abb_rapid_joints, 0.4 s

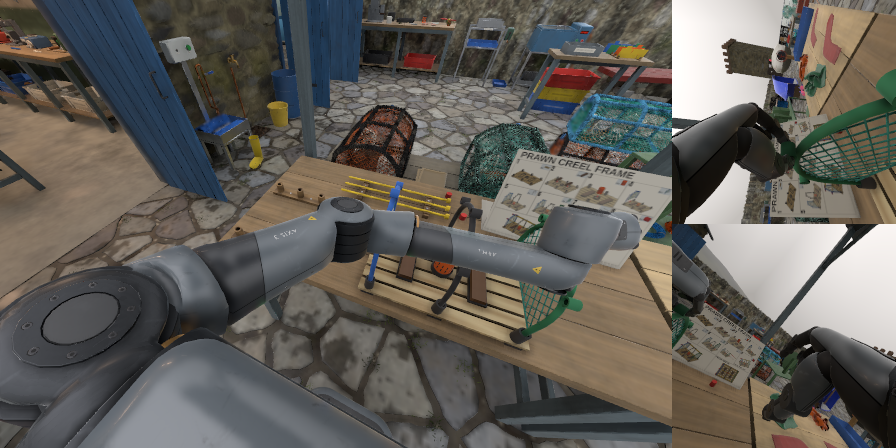R joints -27 27 44 139 48 -47 1, 421 -528 332, 65 -15 -74, 73 -15 67, 52, tips 16 0 124, 28 92 125, 6 44 75, -13 40 66. L joints 76 -1 -72 67 14 -43 21, 616 -317 285, 72 -5 -70, -20 94 -27, 0, tips 16 -35 122, 25 -58 124, 6 -44 63, -14 -43 56. Torso joints 703. Base. Camera 122 33 657, 61 28 -74, 42 -91 0
T_ROB_R: MoveAbsJ [-27.5,27.0,44.0,139.4,47.9,-47.1,1.0], vmax, fine, tool0;
T_ROB_R: g_MoveTo 51.6;
T_ROB_R: Set_thumb [16.4,-0.2,123.8];
T_ROB_R: Set_index [27.7,91.9,125.0];
T_ROB_R: Set_middle [5.6,44.0,74.9];
T_ROB_R: Set_ring [-13.1,39.9,66.4];
T_ROB_L: MoveAbsJ [76.2,-0.7,-72.1,67.2,13.6,-43.5,20.8], vmax, fine, tool0;
T_ROB_L: g_MoveTo 0.0;
T_ROB_L: Set_thumb [16.5,-35.2,122.4];
T_ROB_L: Set_index [24.5,-57.9,123.5];
T_ROB_L: Set_middle [5.6,-44.5,63.2];
T_ROB_L: Set_ring [-13.6,-43.1,56.1];
Set_torso [703.0];
Set_base [0.0,0.0,0.0];

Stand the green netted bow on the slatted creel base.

T_ROB_R: MoveAbsJ [-27.4,27.0,43.9,139.3,47.9,-47.0,0.9], vmax, fine, tool0;
T_ROB_R: g_MoveTo 51.7;
T_ROB_R: Set_thumb [16.6,0.2,123.8];
T_ROB_R: Set_index [27.6,92.1,125.0];
T_ROB_R: Set_middle [5.6,44.0,75.0];
T_ROB_R: Set_ring [-13.1,39.9,66.5];
T_ROB_L: MoveAbsJ [75.7,-1.0,-72.3,66.6,12.8,-42.9,21.1], vmax, fine, tool0;
T_ROB_L: Set_thumb [20.0,-49.8,117.2];
T_ROB_L: Set_index [23.5,-41.2,115.7];
T_ROB_L: Set_ring [-13.5,-43.1,56.0];
